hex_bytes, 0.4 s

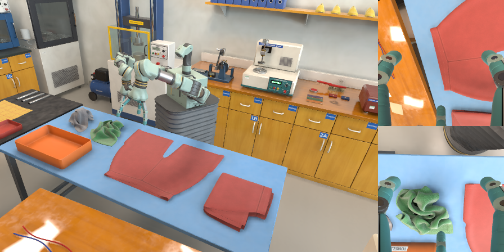R -374 776 1609, 0 100 0, 59 0 -81, 137, tips 0 -77 148, 66 38 148, -66 38 148. L -237 603 1131, -21 97 -16, 13 19 97, 137, tips 0 77 148, 66 -38 148, -66 -38 148. Base. Camera 940, 3 50 87, 100 -5 0

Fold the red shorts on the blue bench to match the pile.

80D9638327FA7EE6EB12880082E7FF7D67DD7F882A7DD7F88DB7FB90F8407AD5BE14E8007BF8067D381D80582D81D805800800800
